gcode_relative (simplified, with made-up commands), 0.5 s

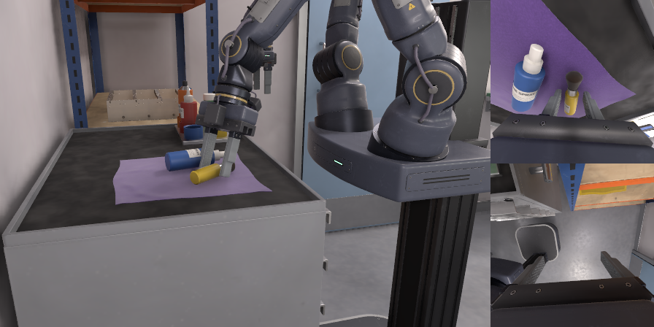R 211 -441 1053, 0 0 -100, 0 -100 0, 110. L 487 159 979, 30 22 -93, -60 80 0, 42. Base. Camera 625 897 1216, -25 -92 -29, -97 26 0

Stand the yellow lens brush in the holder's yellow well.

T2 G91 G1 X0.3 Y0.0 Z-0.5 A0.1 B0.1 C0.0 S25.9
